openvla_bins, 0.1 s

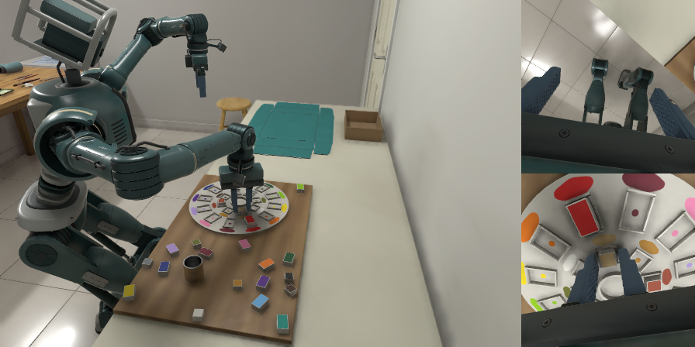R -52 91 1002, -1 87 49, -98 10 -19, 26. L -207 -295 1264, -1 87 48, 24 47 -85, 110. Base. Camera 607, 1 -87 -48

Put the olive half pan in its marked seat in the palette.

123 129 122 128 126 127 79 128 128 128 128 128 128 255 128 128 128
